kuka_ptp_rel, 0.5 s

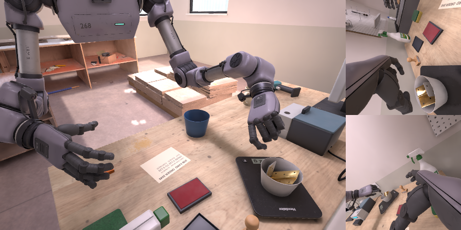R joints 3 13 116 67 -61 34, 502 -123 1112, 0 95 -31, 100 0 -1, 96, tips 15 -34 109, 28 127 110, 5 128 111, -18 127 108, -44 120 88. L joints 25 11 91 40 -68 -83, 659 270 1051, 63 14 -76, -31 95 -8, 28, tips 15 -16 109, 23 -75 110, 5 -43 74, -11 -40 65, -27 -37 59. Torso joints 593. Base. Camera 882 -154 1370, -77 42 -49, 49 87 -2

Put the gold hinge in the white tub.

R: PTP_REL {A1 0.07, A2 -0.07, A3 -0.06, A4 -0.03, A5 -0.03, A6 -0.03}
L: PTP_REL {A1 -9.17, A2 -3.91, A3 20.37, A4 -6.19, A5 -8.88, A6 7.24}
L: GRIP(31.5)
L: SET_thumb({thumb_x -0.1, thumb_y -2.7, thumb_z -3.0})
L: SET_ring({ring_x 0.3, ring_y 0.0, ring_z 1.0})
